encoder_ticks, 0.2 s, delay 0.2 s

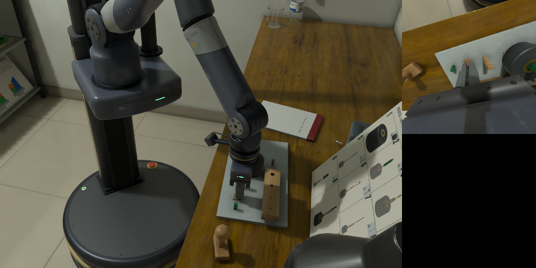R joints -15 61 76 0 43 -35, 556 137 30, 0 0 -100, -78 63 -1, 5. Torso joints 513. Base. Camera 1078 -259 716, -69 38 -61, 47 88 1
1872,2745,2909,2044,2536,1648,5,513,0,0,2048

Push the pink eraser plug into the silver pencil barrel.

1872,2738,2909,2044,2542,1648,0,514,0,0,2048
